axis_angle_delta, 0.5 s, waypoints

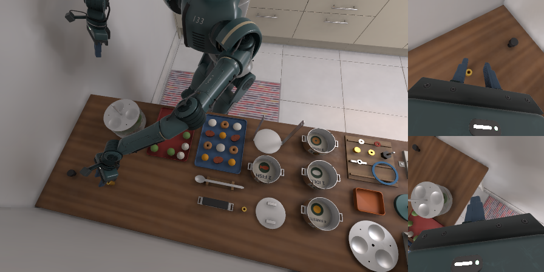R 508 -171 246, 51 1 -86, 0 -100 -2, 0. L 764 278 85, 70 -1 -71, -1 -100 1, 36. Base. Camera 428 633 833, -15 -34 -93, -84 53 -6

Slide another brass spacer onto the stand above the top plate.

right position: 0.1 -0.1 0.0; rotation: -0.70 -0.17 -0.70 0.1; gripper: 0.0
left position: -0.7 1.1 -5.8; rotation: 0.13 -0.79 0.59 0.4
base: 0.0 0.0 0.0
